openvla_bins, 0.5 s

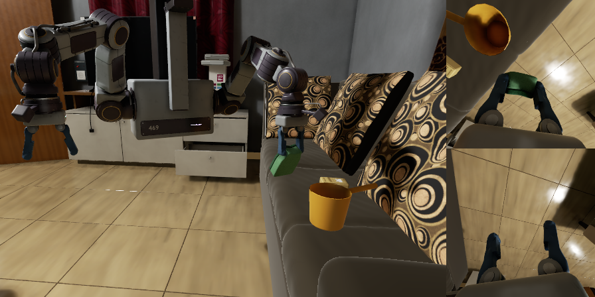R -380 7 598, -1 96 27, -90 10 -42, 72. L 181 1 721, 4 98 22, -92 12 -38, 39. Base. Camera 826, 1 -96 -27

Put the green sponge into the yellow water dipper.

128 128 128 128 128 128 255 127 128 123 121 127 125 135 128 128 128
